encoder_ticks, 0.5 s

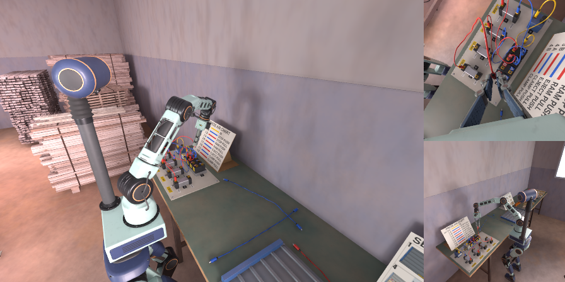R joints -16 40 26 70 3 78 -102, 467 364 251, -26 22 -94, 67 74 -1, 13. Torso joints 369. Base. Camera -15 -695 818, 45 78 -43, 86 -50 -2
1871,2504,2344,2839,2083,2933,893,13,369,0,0,2048

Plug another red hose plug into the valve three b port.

1948,2644,2387,2883,2222,2783,851,0,369,0,0,2048
